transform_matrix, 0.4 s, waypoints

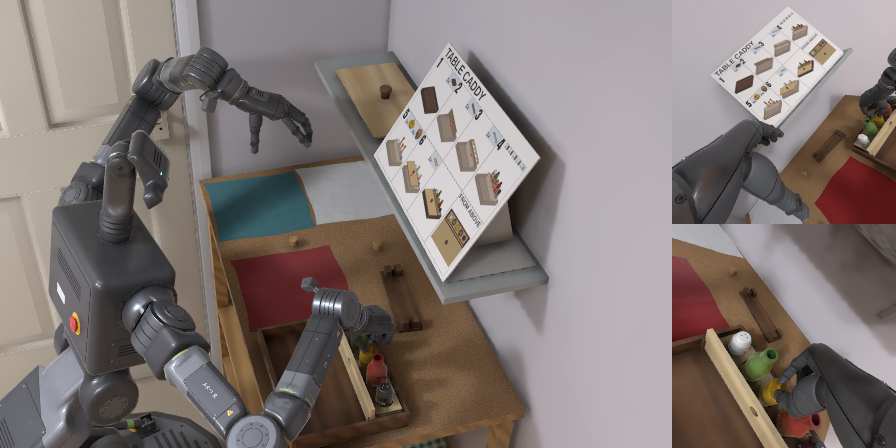R 460 -358 92, 2 0 -100, 98 17 2, 0, tips 14 38 124, 16 58 125, 6 45 63, -10 43 56, -22 42 51. L 448 -9 393, 21 -16 -97, -77 58 -26, 96, tips 15 12 123, 21 -106 124, 4 -106 125, -13 -107 122, -28 -104 102. Base. Camera -270 -1378 1468, 41 65 -64, 86 -52 2
right matrix: -0.172 0.985 0.018 0.460 0.985 0.172 0.004 -0.358 0.001 0.019 -1.000 0.092; gripper: 0.000; thumb: 0.014 0.038 0.124; index: 0.016 0.058 0.125; middle: 0.006 0.045 0.063; ring: -0.010 0.043 0.056; little: -0.022 0.042 0.051
left matrix: -0.601 -0.772 0.207 0.448 -0.799 0.580 -0.157 -0.009 0.001 -0.260 -0.966 0.393; gripper: 0.096; thumb: 0.015 0.012 0.123; index: 0.021 -0.106 0.124; middle: 0.004 -0.106 0.125; ring: -0.013 -0.107 0.122; little: -0.028 -0.104 0.102
base: 0.000 0.000 0.000

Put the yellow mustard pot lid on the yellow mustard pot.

right matrix: -0.174 0.985 -0.002 0.458 0.985 0.174 -0.002 -0.358 -0.002 -0.003 -1.000 0.074; thumb: 0.021 0.075 0.103; index: 0.024 0.022 0.103; ring: -0.010 0.044 0.055; little: -0.021 0.041 0.051
left matrix: -0.601 -0.773 0.202 0.449 -0.799 0.582 -0.150 -0.010 -0.002 -0.252 -0.968 0.393
base: 0.000 0.000 0.001
